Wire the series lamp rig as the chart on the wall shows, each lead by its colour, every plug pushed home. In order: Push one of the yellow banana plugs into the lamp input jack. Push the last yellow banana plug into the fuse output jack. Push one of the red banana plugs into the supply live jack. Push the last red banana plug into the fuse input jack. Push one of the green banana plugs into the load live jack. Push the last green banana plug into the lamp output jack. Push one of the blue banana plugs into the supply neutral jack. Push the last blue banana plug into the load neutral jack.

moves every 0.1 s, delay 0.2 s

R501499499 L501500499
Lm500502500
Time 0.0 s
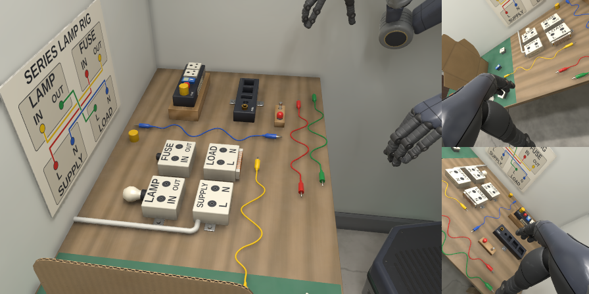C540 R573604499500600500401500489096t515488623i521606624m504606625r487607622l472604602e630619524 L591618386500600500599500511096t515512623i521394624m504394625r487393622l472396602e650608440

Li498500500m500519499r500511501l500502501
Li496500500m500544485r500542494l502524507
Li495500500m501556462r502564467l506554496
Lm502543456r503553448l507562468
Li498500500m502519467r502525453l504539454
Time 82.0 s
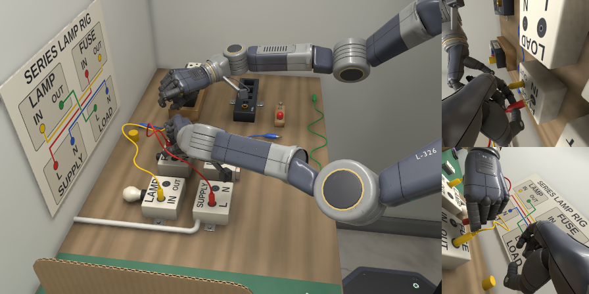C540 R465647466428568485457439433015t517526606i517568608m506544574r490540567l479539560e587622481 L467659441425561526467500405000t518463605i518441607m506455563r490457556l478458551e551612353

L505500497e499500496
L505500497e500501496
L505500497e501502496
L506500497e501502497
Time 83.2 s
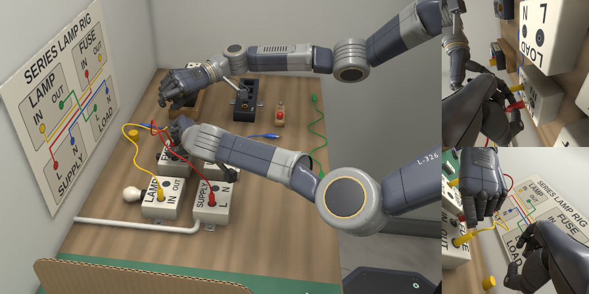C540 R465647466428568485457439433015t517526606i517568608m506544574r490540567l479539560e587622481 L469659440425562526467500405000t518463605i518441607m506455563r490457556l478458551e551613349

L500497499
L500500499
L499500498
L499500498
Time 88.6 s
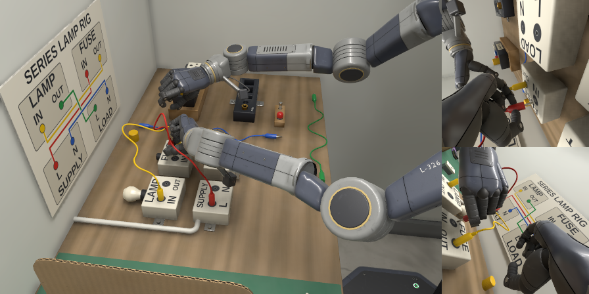C540 R465647466428568485457439433015t517526606i517568608m506544574r490540567l479539560e587622481 L468658440421554528467501406001t517464607i518441608m506455563r490457556l478458551e553616348

hold
L503499500t501495497
hold
L503499500m500500501r500500501
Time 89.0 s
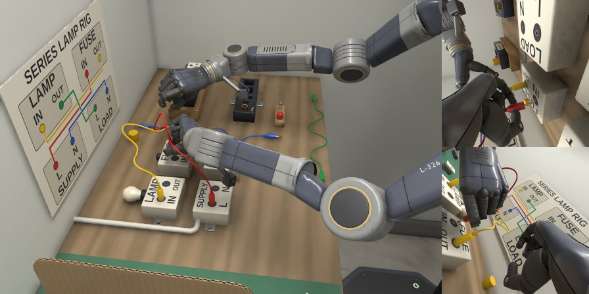C540 R465647466428568485457439433015t517526606i517568608m506544574r490540567l479539560e587622481 L468658440421554528467501406001t517464606i518440608m506455563r490457556l478458551e553616348

L503499500t501495498
L503500499i500504499
L502501499l501501501
L501501499
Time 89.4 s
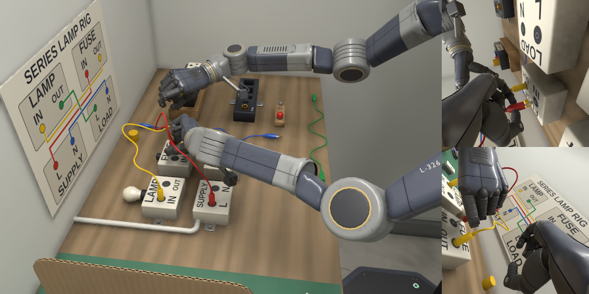C540 R465647466428568485457439433015t517526606i517568608m506544574r490540567l479539560e587622481 L469658441421554528467501406002t517464606i518440608m506455563r490457557l478458551e553616348

L501501499i501504498
L502502499
L502502499
hold
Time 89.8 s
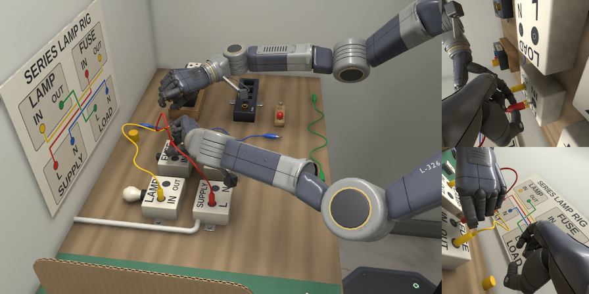C540 R465647466428568485457439433015t517526606i517568608m506544574r490540567l479539560e587622481 L469659440421554528467501406002t517464606i518440608m506455564r490457557l479459552e554617349

hold
hold
L502500498t502489494i502510494m500500502r500501501l500500501
L503503496t504480487i504518488
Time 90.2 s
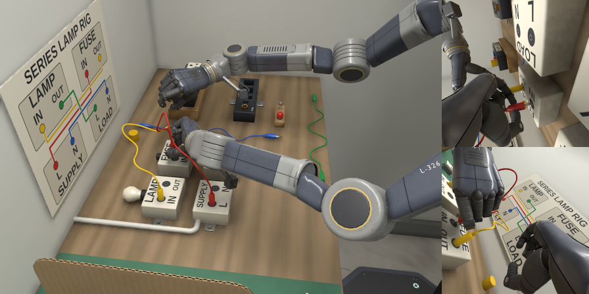C540 R465647466428568485457439433015t517526606i517568608m506544574r490540567l479539560e587622481 L469660440421554528467501406002t517464606i518440608m506455564r490457557l479459552e554617349

L504506495t505473479i505525481m500500501
L503507496m500500499r500499499l500500499
L503509498t506473480i506524482m500500498r500499498
L503511498t506474481l500499499
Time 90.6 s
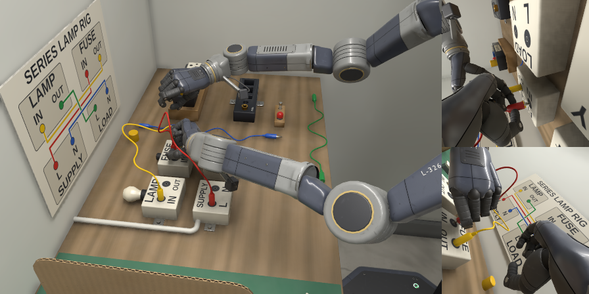C540 R465647466428568485457439433015t517526606i517568608m506544574r490540567l479539560e587622481 L469661440420554528467501406000t516463606i518441607m506455565r490458558l478459553e555618348

L503510498500501500500
L503512498
L503513498
L503514499
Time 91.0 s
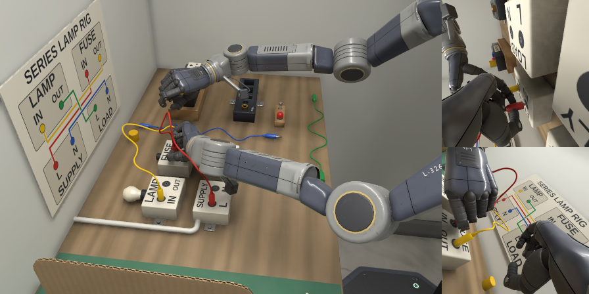C540 R465647466428568485457439433015t517526606i517568608m506544574r490540567l479539560e587622481 L469662440420553530466502406000t515462606i518440607m506455563r490457556l478458551e556619350

L502514499
L503513499
L503514499
L503514499
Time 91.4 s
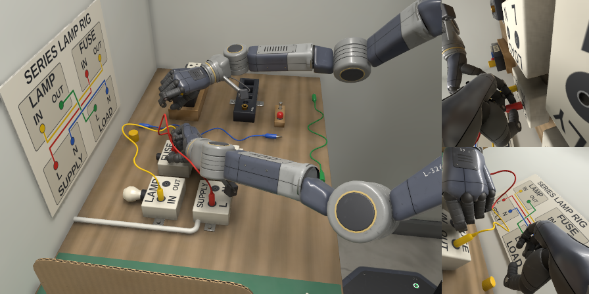C540 R465647466428568485457439433015t517526606i517568608m506544574r490540567l479539560e587622481 L469663439420553530466502406000t514462605i518440607m506455563r490457556l478458551e556619351

hold
hold
L502508498499500500500t505480488i504520488
L501502497500500500500t502493497i502508497
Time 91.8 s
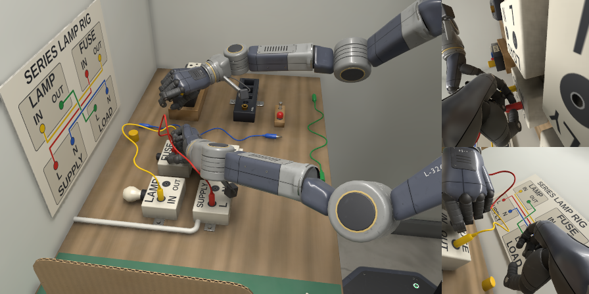C540 R465647466428568485457439433015t517526606i517568608m506544574r490540567l479539560e586622481 L469664439420553530466502406000t514462605i518440607m506455563r490457556l478458551e556619351

L501501497t500501500i500499500
R503499499 L501502498500500501500t500502500i500498500
R514501497500501498500 L501502498t500504502i499497500
R526503494500501494500 L502500498t500503500
